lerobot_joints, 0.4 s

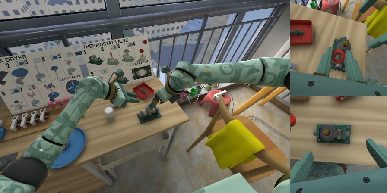R joints 89 55 -98 117 -136 73 29, 486 -205 150, 32 17 -93, 34 -94 -5, 105. L joints 51 5 -44 79 86 -79 164, 534 -96 156, 11 -76 -64, -99 -14 0, 25. Torso joints 319. Camera 149 -24 594, 64 -20 -74, -29 -96 0
{"right_j1.pos": 89.0, "right_j2.pos": 55.0, "right_j3.pos": -97.7, "right_j4.pos": 117.3, "right_j5.pos": -136.0, "right_j6.pos": 73.4, "right_j7.pos": 28.6, "right_grip.pos": 95, "left_j1.pos": 51.2, "left_j2.pos": 5.1, "left_j3.pos": -44.5, "left_j4.pos": 79.3, "left_j5.pos": 86.3, "left_j6.pos": -79.4, "left_j7.pos": 163.9, "left_grip.pos": 23, "t1.pos": 319.2}

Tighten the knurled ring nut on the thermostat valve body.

{"right_j1.pos": 82.8, "right_j2.pos": 68.4, "right_j3.pos": -95.9, "right_j4.pos": 126.3, "right_j5.pos": -141.9, "right_j6.pos": 53.7, "right_j7.pos": 25.8, "right_grip.pos": 95, "left_j1.pos": 50.1, "left_j2.pos": -2.9, "left_j3.pos": -47.7, "left_j4.pos": 72.1, "left_j5.pos": 78.4, "left_j6.pos": -72.7, "left_j7.pos": 161.9, "left_grip.pos": 0, "t1.pos": 319.3}
